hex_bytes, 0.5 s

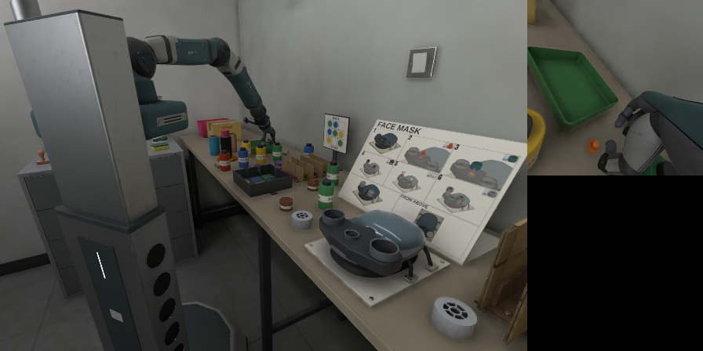R 12 362 1380, -10 99 7, 65 1 76, 14, tips 17 26 106, 18 67 108, 6 43 74. Base. Camera 420, -1 36 93, 100 3 0

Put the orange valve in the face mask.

7F77FD8AC7EF8027F7DA3800800800800800800800800800800800800
